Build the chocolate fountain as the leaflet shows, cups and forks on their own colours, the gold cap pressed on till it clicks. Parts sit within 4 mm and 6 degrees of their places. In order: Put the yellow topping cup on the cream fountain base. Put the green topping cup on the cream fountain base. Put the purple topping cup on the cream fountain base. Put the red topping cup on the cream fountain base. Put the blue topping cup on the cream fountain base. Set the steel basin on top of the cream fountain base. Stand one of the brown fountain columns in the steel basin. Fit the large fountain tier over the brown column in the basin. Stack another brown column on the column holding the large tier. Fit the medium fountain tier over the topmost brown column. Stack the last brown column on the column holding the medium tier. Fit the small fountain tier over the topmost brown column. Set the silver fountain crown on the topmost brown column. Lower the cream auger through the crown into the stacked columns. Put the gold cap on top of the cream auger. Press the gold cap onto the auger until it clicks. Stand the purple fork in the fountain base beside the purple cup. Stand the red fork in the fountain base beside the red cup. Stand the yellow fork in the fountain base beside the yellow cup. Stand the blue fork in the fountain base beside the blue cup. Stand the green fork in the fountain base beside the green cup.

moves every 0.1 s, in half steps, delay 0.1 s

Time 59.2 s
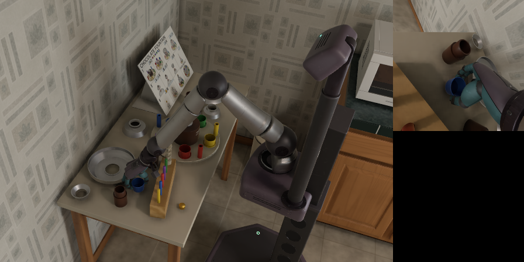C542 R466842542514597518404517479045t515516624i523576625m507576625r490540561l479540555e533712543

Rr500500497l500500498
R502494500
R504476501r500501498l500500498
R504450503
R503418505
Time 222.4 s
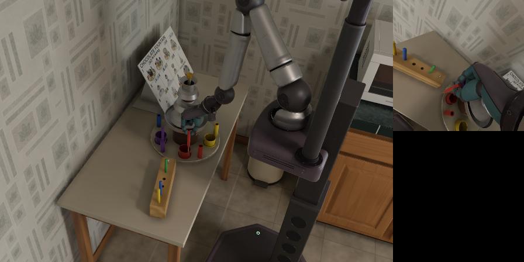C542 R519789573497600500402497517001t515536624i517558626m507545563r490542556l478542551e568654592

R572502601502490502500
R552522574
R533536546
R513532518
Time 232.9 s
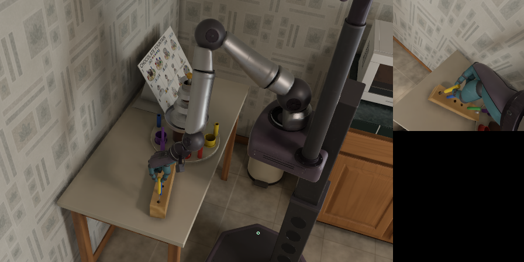C542 R490796511500600500401500513002t515533624i516556626m506545563r490542556l479541551e528666550

R578480588500514500500
R589492596500514500500
R593494599500514500500e534490573
R593496599500514500500e538494577
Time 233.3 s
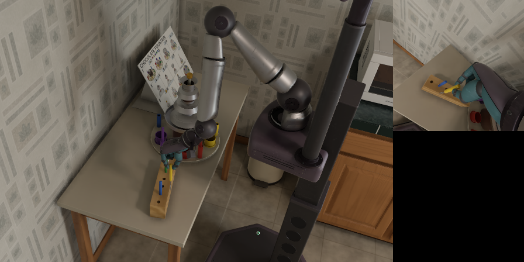C542 R501792525499600500402499519002t515533624i516556626m506545563r490543556l478542551e534660558

R593496599500516500500
R591496600500516500500
R588494602500514500500
R583494607500514500500
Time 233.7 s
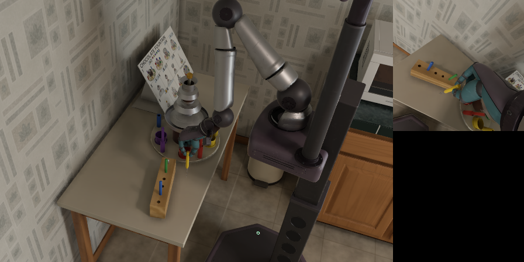C542 R517791542499600500404499528002t515533624i516556626m506545563r490543556l478542551e541659571

R579494611500514500500e579490582
R572496614500516500500e590488580
R566496617500516500500
R559496619500516500500
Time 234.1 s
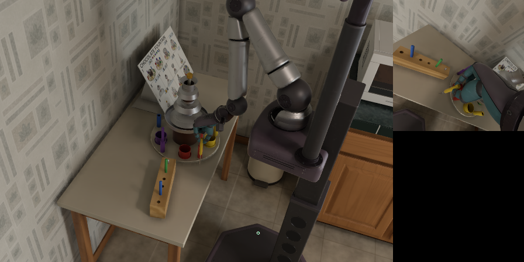C542 R530790561499600500407499536002t515533624i516556626m506545563r490543556l478542551e554657585

R552494624500516500500
R548494626500516500500
R541494629500514500500
R537496628500514498500
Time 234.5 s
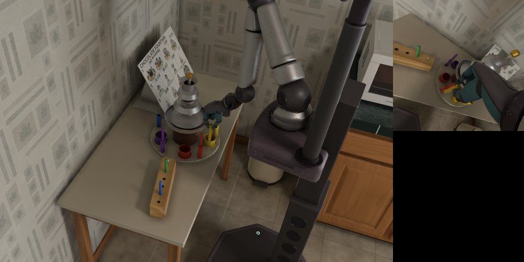C542 R539790582499600500411499545002t515533624i516556626m506545563r490543556l478542551e572653594

R533494629502514498500
R533494629502516500500
R533494629502516500500e582504522
R531498627500516500500e577512525
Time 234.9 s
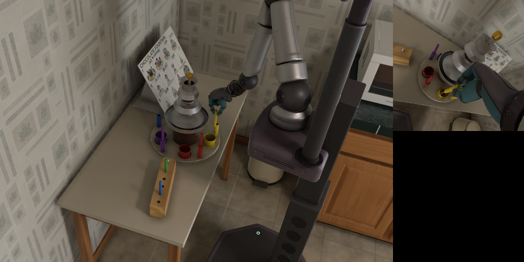C542 R544789604500600500415500552002t515533624i516556626m506545563r490543556l478542551e586651597

R529502618500514500500e567518525
R523516595500512500500e542528529
R516532562e519538534
R507536530e501536531
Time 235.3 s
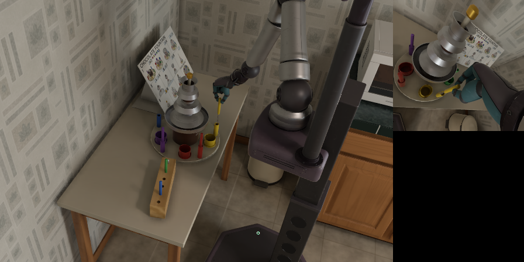C542 R550790627500600500420500560002t515533624i516556626m506545563r490543556l478542551e598656603

R502524511e495524519
Re495510507
hold
hold
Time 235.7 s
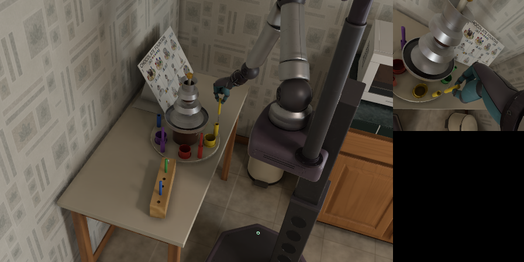C542 R550794629500600500421500561002t515533624i516556626m506545563r490543556l478542551e598659606

hold
hold
hold
R501498496
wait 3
R500504498502500502500
R498510498501500504500
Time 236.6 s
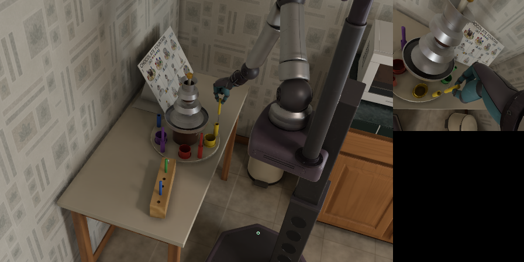C542 R550794629500600500421500561002t515533624i516556626m506545563r490543556l478542551e598659605

R498518498501500504500
R498520500
R500516498
hold
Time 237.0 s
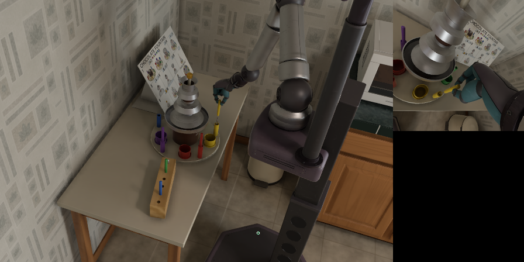C542 R549797629498600501421498561002t515533624i516556626m506545563r490543556l478542551e598661608

hold
hold
R502516498
R502532498
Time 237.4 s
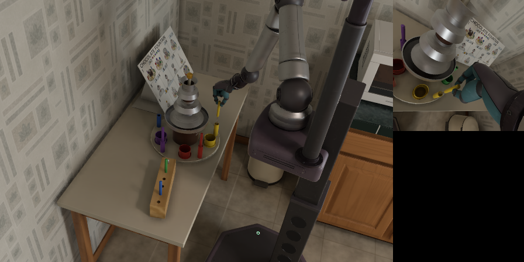C542 R549798629498600501421498561002t515533624i516556626m506545563r490543556l478542551e597662608

R502550498
R502554498
R500550498
R501542496
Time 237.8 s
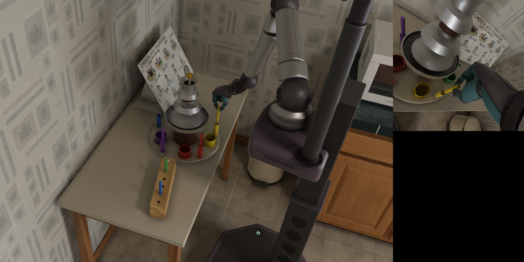C542 R549808629498600501421498561002t515533624i516556626m506545563r490543556l478542551e595671613

R502536498
R502530498
R500520498
R500510498t501507498i501493497
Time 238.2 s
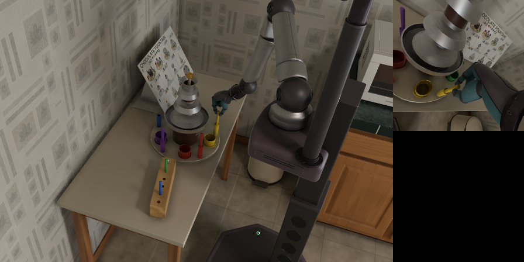C542 R550813629498600501421498561002t515533624i516556626m506545563r490543556l478542551e593676616

Rt500503499i500497499
Rt500499500i500501500
Rt500497500i500503500
Rt500495500i499505500
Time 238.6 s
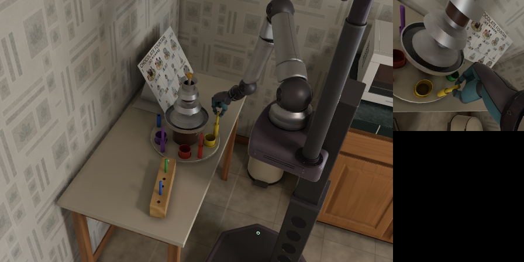C542 R550814629498600501421498561004t515532624i516557626m506545563r490543556l478542551e593677616

Rt500492500i499511499m500498503r500498504l501498502
Rt500495500i499509500m500499504l500499503
Rt500499500i500505500m500499508r500498507l501498506
Ri500501500r500500504
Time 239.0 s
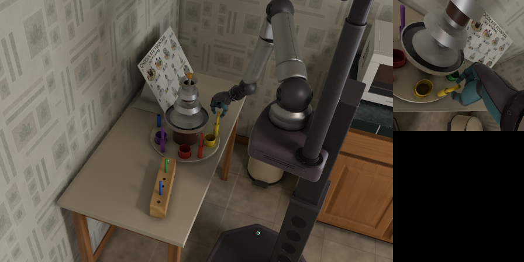C542 R550814629498600501421498561014t515525624i515566625m506544566r490541559l478540553e593677616

Rm500500503r500500503l500500503
Rm500500502r500500502l500500502
Rm500500502r500500502l500500502
Rr500500502
Rm500500502r500500502
R500496498m500500502
R500476498r500499501
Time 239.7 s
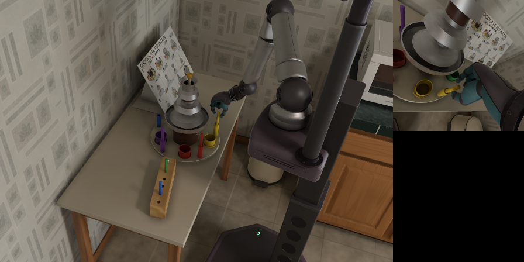C542 R550814629498600501421498561013t515527624i515567625m506543573r490541565l479539559e593677616

R501452496
R496424487
R487410471t500497500i500503500
R468424438500498500500
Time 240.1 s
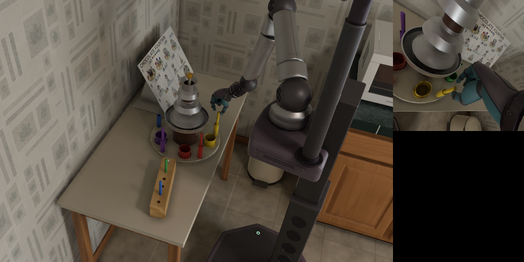C542 R549807629498600501421498561013t515527624i515567625m506543574r490540566l479540559e594671613

R451450407500494500500
R438478386500494500500
R435494380500494498500
R433500377500494498500
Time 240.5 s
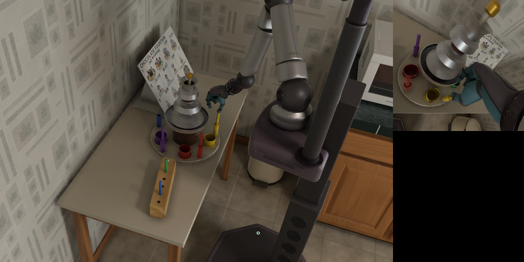C542 R542797615498600501419497559017t515524624i515569625m506543574r490540566l479540559e585660605

R435502378500494498500
R436502376500494500500
R436502376500494500500e401512451
R436502376498494500500
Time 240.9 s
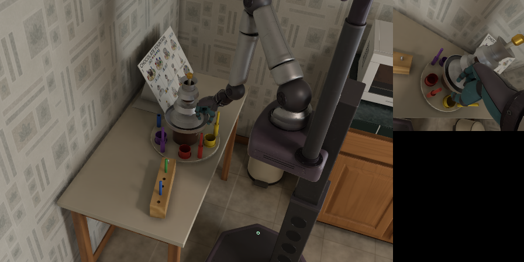C542 R530797595499600501417498556017t515524624i515570625m506543574r490540566l479540559e565660597

R435500378498494500500
R435500378500494500500
R433500377500494500500
R433502377500494500500
